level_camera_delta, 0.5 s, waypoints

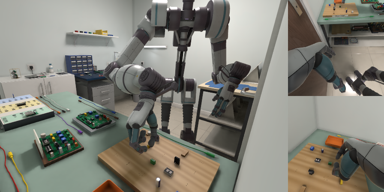R 20 317 407, 24 94 -24, -71 0 -70, 3, tips 24 41 133, 27 76 136, 9 54 92. L 449 326 837, -22 88 42, 33 -34 88, 119, tips 21 14 152, 30 -130 154, 6 -130 154. Base. Camera 376, 1 31 95, 100 -2 0

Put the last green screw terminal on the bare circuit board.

R517530480499505501499t500500500i499500500m500500500 L499500501500500500500t500500500i500500500m500500500 B500500500
